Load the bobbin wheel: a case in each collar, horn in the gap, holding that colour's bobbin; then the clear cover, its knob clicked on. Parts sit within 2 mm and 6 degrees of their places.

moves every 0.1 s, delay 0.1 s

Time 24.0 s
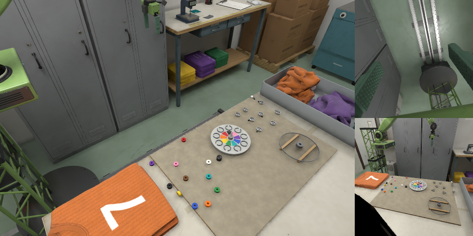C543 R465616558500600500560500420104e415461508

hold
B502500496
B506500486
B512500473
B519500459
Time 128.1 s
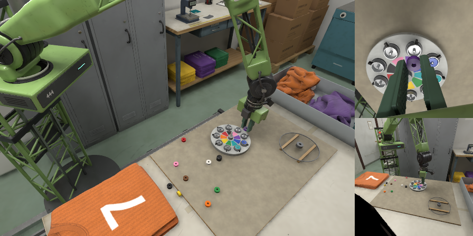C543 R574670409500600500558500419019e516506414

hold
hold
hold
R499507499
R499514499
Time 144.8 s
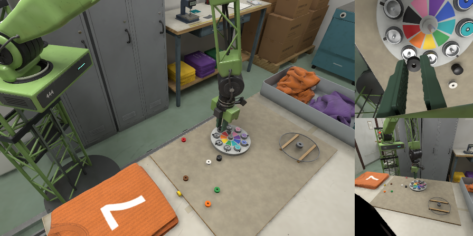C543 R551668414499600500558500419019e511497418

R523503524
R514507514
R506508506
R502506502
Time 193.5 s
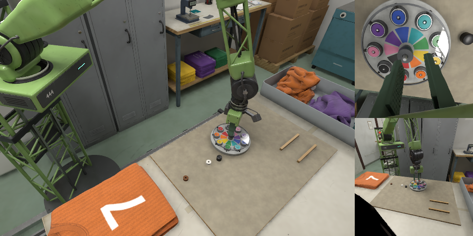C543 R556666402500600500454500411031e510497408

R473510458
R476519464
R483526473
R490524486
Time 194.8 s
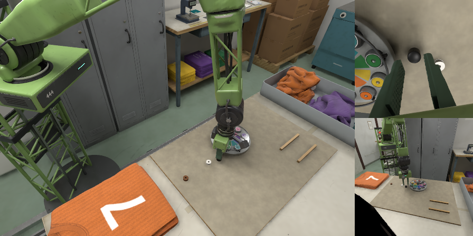C543 R543678382500600500454500411031e510504390

R500507499500459500500
R500511499500461500500
R500514500500472500500
R500514500500484500500
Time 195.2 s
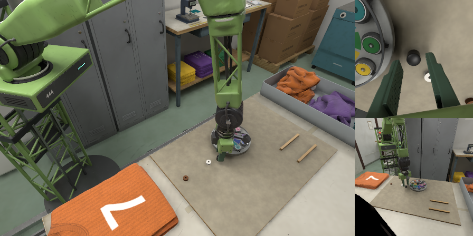C543 R543680381500600500506500400036e511506389

R500510500
R501505500500498500474
R501501500
hold
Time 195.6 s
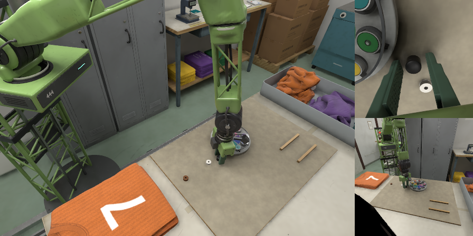C543 R543685382500600500520500402034e513510389

hold
hold
hold
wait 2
R500493500
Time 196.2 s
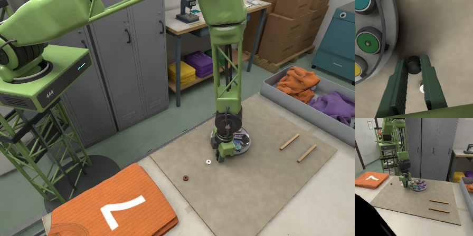C543 R543685382500600500520500402020e513510389

R500484501
R502471505
R506463511
R514459522
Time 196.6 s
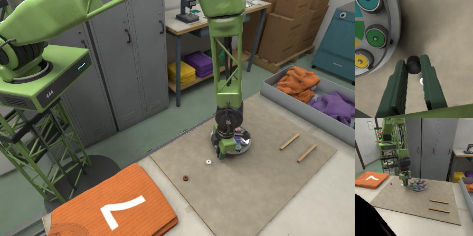C543 R543678382500600500520500402020e511504390

R520463532
R525475539
R527487542
R523496537
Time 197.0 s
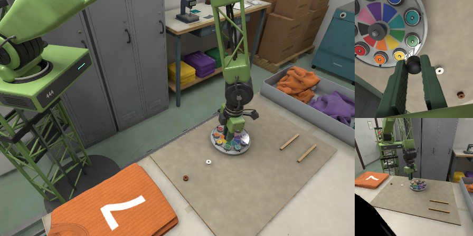C543 R551663395500600500520500402020e507493402

R517500528
R509504515
R505507507
hold
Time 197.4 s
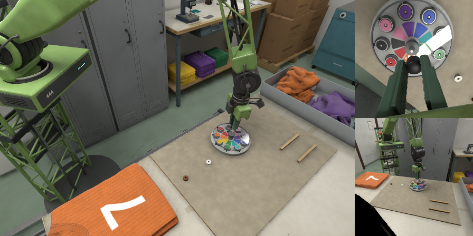C543 R558663407499600500520500402020e510495412

hold
hold
hold
R500506500
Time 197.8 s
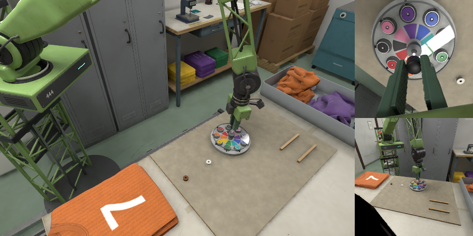C543 R559664407500600500520500402020e510496412

R500511500
R500514500
R500513500
R500510500500500499500
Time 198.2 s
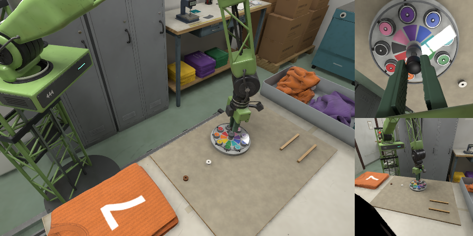C543 R559668407499600500520500402020e512499412

R500508500
R500506500
R500505500
R500504500
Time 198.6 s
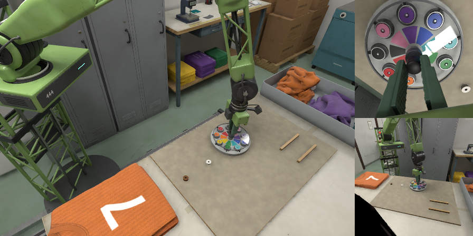C543 R559671407500600500520500402020e513502412

hold
hold
hold
R500502500
R500504500
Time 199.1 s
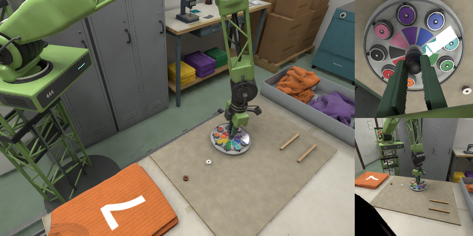C543 R559672407500600500520500402020e514503412

R500506500
R500507500
R500508500
R500510500
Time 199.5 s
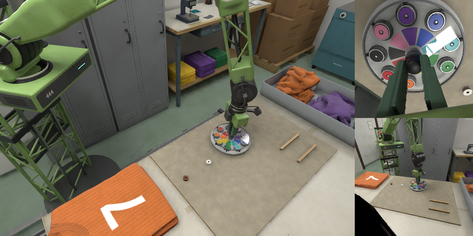C543 R559673407500600500520500402020e514503412

hold
hold
hold
R500506500
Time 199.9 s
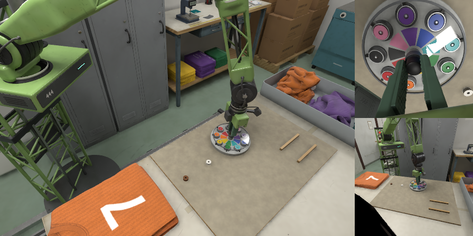C543 R559674407500600500520500402020e514504412

R500503500
R500501500
R500499500
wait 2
R500498500500500500510
hold
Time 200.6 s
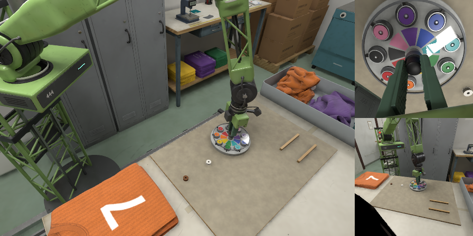C543 R559674407500600500520500402020e514504412

hold
hold
R500499500
R500494500
